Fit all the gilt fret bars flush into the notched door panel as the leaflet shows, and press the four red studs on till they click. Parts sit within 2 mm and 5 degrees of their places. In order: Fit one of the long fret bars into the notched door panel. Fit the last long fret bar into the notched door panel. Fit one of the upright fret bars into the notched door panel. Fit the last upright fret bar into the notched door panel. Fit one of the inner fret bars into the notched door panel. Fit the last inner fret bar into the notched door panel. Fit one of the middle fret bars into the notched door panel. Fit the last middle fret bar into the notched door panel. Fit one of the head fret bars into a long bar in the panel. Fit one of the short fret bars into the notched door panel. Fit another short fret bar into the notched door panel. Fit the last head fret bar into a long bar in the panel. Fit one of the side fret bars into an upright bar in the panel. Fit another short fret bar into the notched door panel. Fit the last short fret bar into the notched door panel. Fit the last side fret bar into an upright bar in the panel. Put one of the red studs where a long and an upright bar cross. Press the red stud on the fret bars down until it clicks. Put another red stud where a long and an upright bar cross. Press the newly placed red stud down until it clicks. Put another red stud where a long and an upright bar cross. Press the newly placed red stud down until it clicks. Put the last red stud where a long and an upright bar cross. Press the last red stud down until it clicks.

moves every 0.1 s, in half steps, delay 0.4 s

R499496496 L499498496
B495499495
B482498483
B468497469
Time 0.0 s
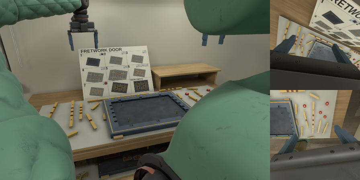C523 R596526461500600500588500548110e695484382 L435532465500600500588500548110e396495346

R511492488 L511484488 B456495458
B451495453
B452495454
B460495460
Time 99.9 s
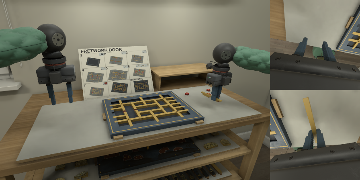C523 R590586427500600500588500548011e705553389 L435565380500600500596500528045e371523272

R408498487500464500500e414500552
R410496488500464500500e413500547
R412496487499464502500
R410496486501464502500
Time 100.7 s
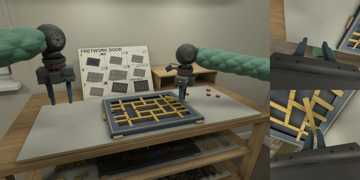C523 R551586422500600499552500585011e674553409 L434565380500600500596500528045e371523272

R410496488502464501500
R412498487500464500500
R410496486499464502500
R414498487501464502500
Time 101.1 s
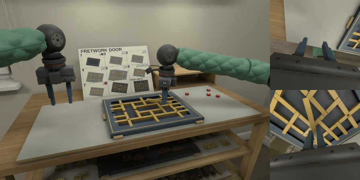C523 R530586420501600499526501596011e654553416 L434565380500600500596500528045e371522272

R420498489501464502500
R432508490500468500500e428502504
R452528492500474500500
R472530496501484502500
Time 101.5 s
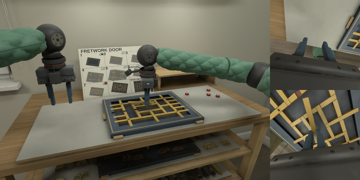C523 R508586417500600499496501600011e629553420 L434565380500600500596500528045e371523272

R490516497501494502500
hold
R502496499500500500500
hold
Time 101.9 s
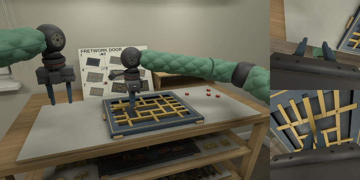C523 R494590415501600500473501596011e618554421 L434565380500600500596500528045e371523272

hold
R502500499
R502504499500498500500
R502508499
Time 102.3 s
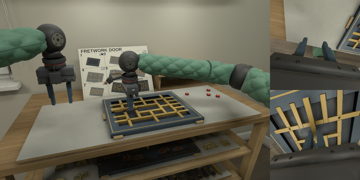C523 R493591415500600500472500596011e618554421 L435565380500600500596500528045e371523272

R502508499
R502508499
R502510499
R502510499
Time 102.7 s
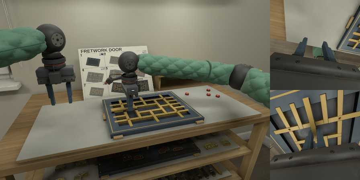C523 R493592415500600500472500596011e618555421 L434565380500600500596500528045e371523272

R502512499
hold
hold
hold
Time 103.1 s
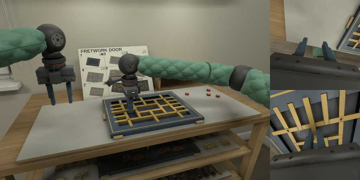C523 R493594415500600500471500596011e618556421 L435565380500600500596500528045e371523272

hold
R501504498499500502510
hold
hold
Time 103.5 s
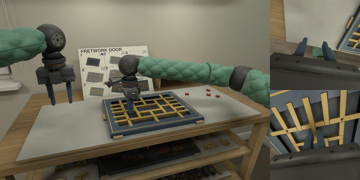C523 R493595415501600500471500596011e618557421 L434565380500600500596500528045e371523272

hold
R502488499
R502462499
R512446503500504500511
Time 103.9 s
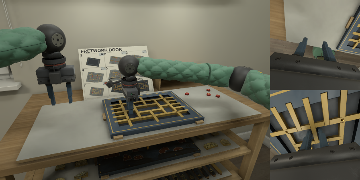C523 R493596415500600500471500596021e618557421 L434565380500600500596500528045e371523272

R532454518500514500500
R558474536500524500500
R581488549500530500500e566500496
R593496559500532500500e583502493
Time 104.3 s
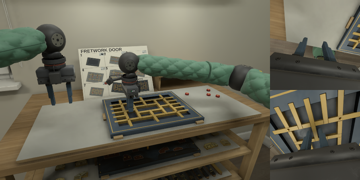C523 R493591415500600500472500596031e618556421 L434565380500600500596500528045e371523272

R596498562500534500500e582502491
R593498559500532500500
R595494561500532500500
R593496559500532500500
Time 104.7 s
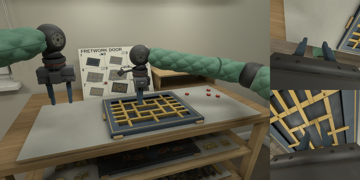C523 R510586426500600500494500600032e634552420 L435565380500600500596500528045e371522272

R597498560500534500500e570504481
R595498559500532500500e566500480
R597498560501534498500
R595500559501532498500
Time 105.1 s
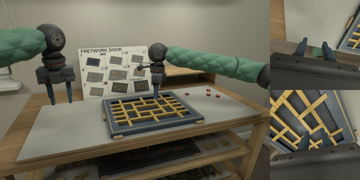C523 R527586438500600500515500599032e648553417 L434565380500600500596500528045e371524272

R593496561500532500500
R593496559500534500500
R590498556502534501500e543500481 Le503502511
R576506547502530501500e534498485
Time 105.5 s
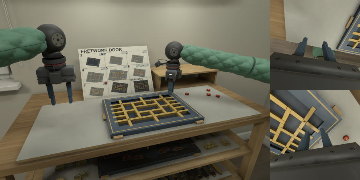C523 R548587451500600500540500592032e665553412 L435565380500600500596500528045e371522272

R560522537500524500500
R539530524500516500500
R517518511501508498500
hold
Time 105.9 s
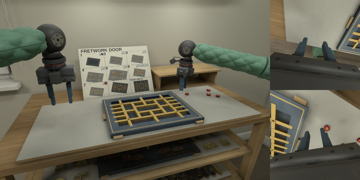C523 R569587465500600500563500577032e679553406 L435565380500600500596500528045e371523271

hold
hold
R502510499501500502500e495502503 Le501488511
R502522501
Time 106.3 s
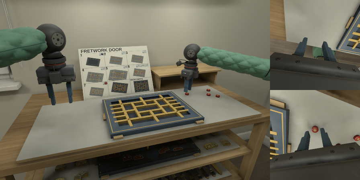C523 R574592469500600500569500572032e682555405 L435565380500600500596500528045e371524272

R502524501
R501524498
R501510498
R502500499
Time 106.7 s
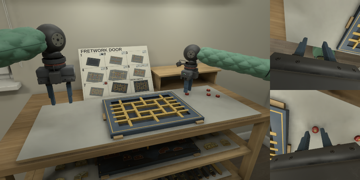C523 R574593469500600500569500572032e682555404 L435565380500600500596500528045e371523272

R502496499
hold
hold
hold
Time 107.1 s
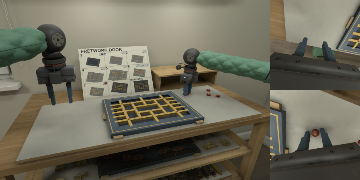C523 R574597469500600500569500572032e683556404 L435565380500600500596500528045e371522271

hold
R502498499
hold
hold
hold
R502496499500500500468
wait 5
R502484499
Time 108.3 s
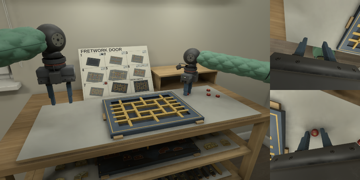C523 R574597469500600500569500572032e683556404 L435565380500600500596500528045e371522271

R502460499
R488446492
R465450477
R442462464e453486524
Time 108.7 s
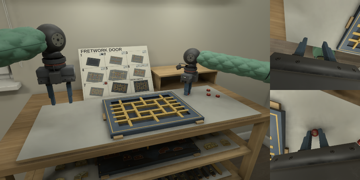C523 R575596469500600500569500572021e683556404 L435565380500600500596500528045e371522271

R424482455e446492526
R413494447e440498528
R412500445
R417496448
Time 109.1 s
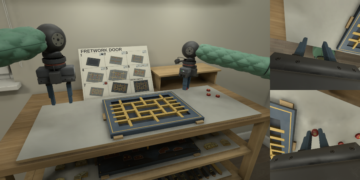C523 R569587466500600500569500572021e680553406 L435565380500600500596500528045e371522271

R421496450
R435506458
R453522469
R474524482
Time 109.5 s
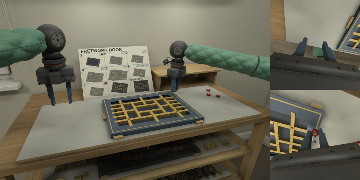C523 R550586455500600500569500572021e669551411 L434565380500600500596500528045e371522271

R490512491
hold
R502496499500500500500
hold
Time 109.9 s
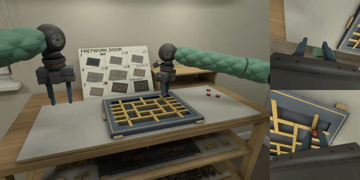C523 R537589447500600500569500572021e659553414 L434565380500600500596500528045e371522272

R501498498
R501502498
R502504499
R502506499
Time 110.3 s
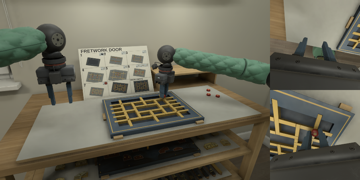C523 R536590447500600500569500572021e657554415 L435565380500600500596500528045e371522271

R502506499
R502506499
hold
hold
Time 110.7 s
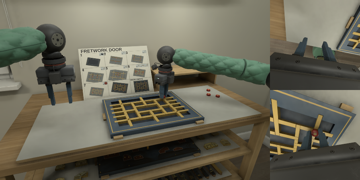C523 R536592447500600500569500572021e657555415 L434565380500600500596500528045e371522271

R502502499500500500510
R502502499500500500509
hold
R502498499
R502488499e493494502
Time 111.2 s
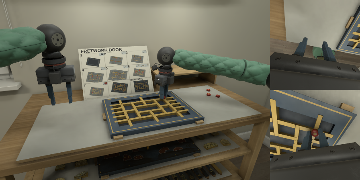C523 R536592447500600500569500572021e657555415 L434565380500600500596500528045e371522272

R502474499
R502472499
R501486498
hold
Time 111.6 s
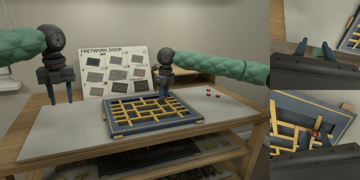C523 R536593447500600500569500572030e658555415 L434565380500600500596500528045e371522271

hold
R502496499500500500470
hold
hold
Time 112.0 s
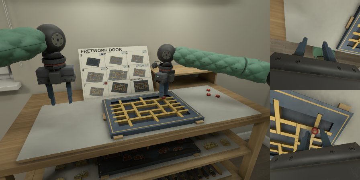C523 R536589447500600500569500572030e657553415 L434565380500600500596500528045e371522271

R502498499
hold
hold
hold
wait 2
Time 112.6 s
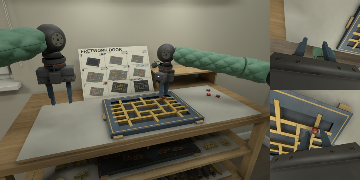C523 R536589447500600500569500572030e657553415 L435565380500600500596500528045e371522271

hold
R502498499
R502504499
R502510499
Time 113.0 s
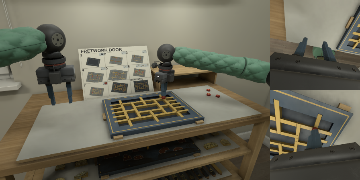C523 R536589447500600500569500572000e657553415 L434565380500600500596500528045e371522271

R502512499
R502514499
R502516499
R502518499
R502518499
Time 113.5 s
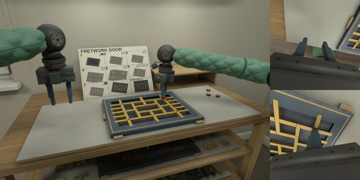C523 R536590447500600500569500572000e657553415 L435565380500600500596500528045e371522271

hold
hold
R502484499
R506458500498502499532
R528458504500508500500
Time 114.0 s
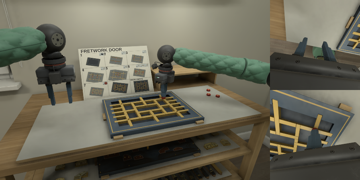C523 R536590447500600501569500572000e657554415 L435565380500600500596500528045e371522272

R557482511500514500500e541494487
R584502520500518500500e560500480
R602506528500520500500
R608506530500522500500
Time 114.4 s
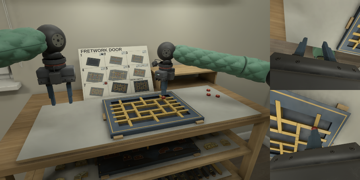C523 R537585447500600500570500571000e657552415 L434566381500600500596500528045e371522272

R608502530500522500500
R609500528500522500500e568502466
R609498528500522500500
R607498527500520500500
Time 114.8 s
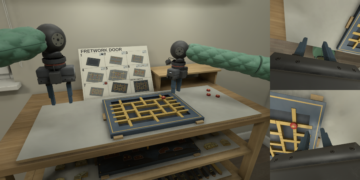C523 R556586452500600500579500561032e671551410 L435565380500600500596500528045e371522272

R604498529500520500500
R600498528500522500500e547500468
R591502525501522498500
R570518518501518498500
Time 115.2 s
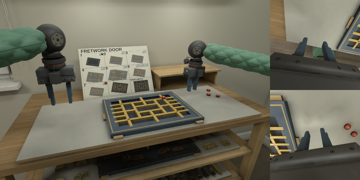C523 R579586459500600500588500547032e688552401 L434565380500600500596500528045e371523271

R549532512500512500500
R526522505500506500500
hold
hold
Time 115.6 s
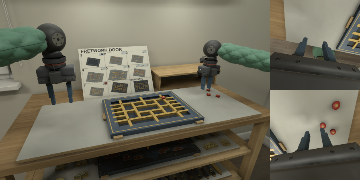C523 R600587465500600500595500532032e700552393 L435565380500600500596500528045e371522271

hold
hold
hold
R499498498
hold
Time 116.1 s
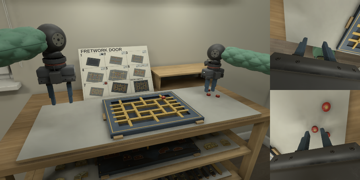C523 R605592466500600500596500528032e704554390 L435565380500600500596500528045e371522272

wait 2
R501510498
R502522501502500501500
R502524501
R501518498
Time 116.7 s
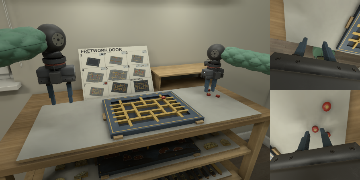C523 R604592466500600500596500528032e704554390 L435565380500600500596500528045e371522272

R501510498
hold
hold
hold
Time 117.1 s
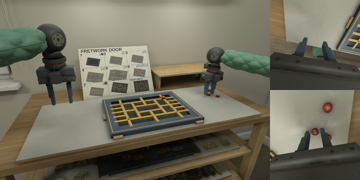C523 R605596466500600500596500528032e704556390 L435565380500600500596500528045e371522272

R501498498500500500468
hold
hold
hold
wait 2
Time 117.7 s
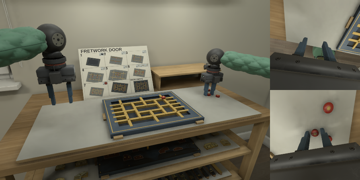C523 R605597466500600500596500528032e705556389 L435565380500600500596500528045e371522272

R501482498
R501458498
R489446488e483480514
R471448471
R450462452
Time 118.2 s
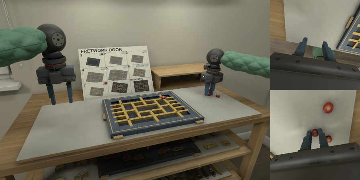C523 R605597466500600500596500528021e705556389 L435565380500600500596500528045e371522272

R433482437
R425494430
R425498428e465500527 Le503500511
R423496427e462496529
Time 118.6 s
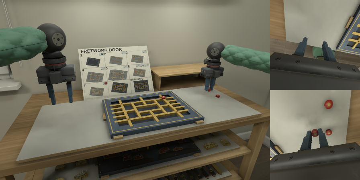C523 R602588463500600500596500528021e703552390 L435565380500600500596500528045e371522271

R424496425
R424498425
R425496428
R423498427
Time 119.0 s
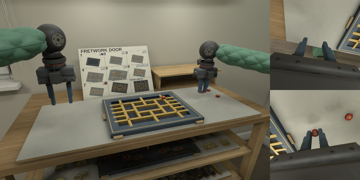C523 R586586449500600501596500528021e698552395 L435565380500600500596500528045e371522271

R423498427e437498536
R429498431
R432496432
R444506444
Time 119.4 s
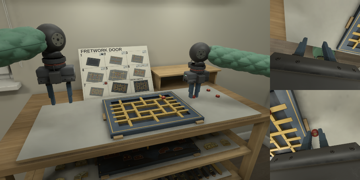C523 R567586431500600501596500528021e686552403 L435565380500600500596500528045e371522271

R460520459
R476522474
R491512487
hold
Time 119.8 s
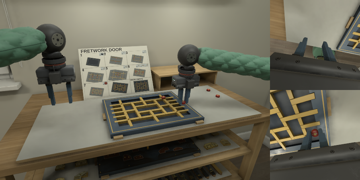C523 R553586418500600501596500528021e676551408 L434565380500600500596500528045e371522271

hold
hold
hold
hold
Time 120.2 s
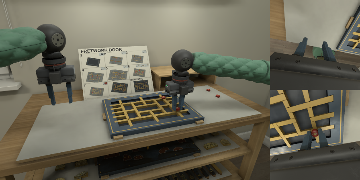C523 R546590412500600500596500528021e671554410 L435565380500600500596500528045e371522272

R504498501
hold
hold
hold
R502500499
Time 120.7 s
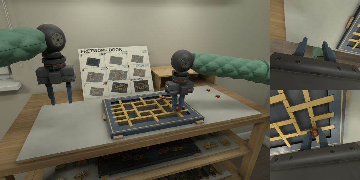C523 R546590412500600500596500528021e671554410 L434565380500600500596500528045e371522271

R502504499
R502506499
R502506499
R502504499
R502504499
R502502499
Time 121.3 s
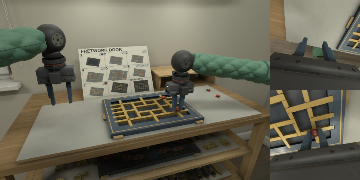C523 R546591412500600500596500528021e671554410 L434565380500600500596500528045e371522272

hold
hold
R502502499498500499510
R502502499498500499509
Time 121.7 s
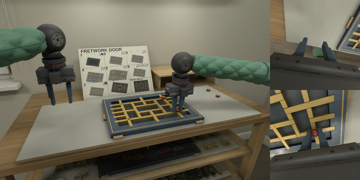C523 R546592412500600500596500528021e671555410 L435565380500600500596500528045e371522272

hold
hold
R502488499
R502474499
R502472499
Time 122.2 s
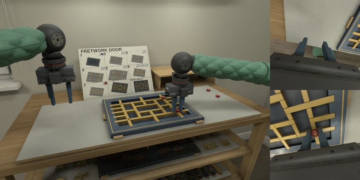C523 R547592412500600500596500528031e671555410 L434565380500600500596500528045e371522272

R501484498
hold
hold
R502496499502500501470
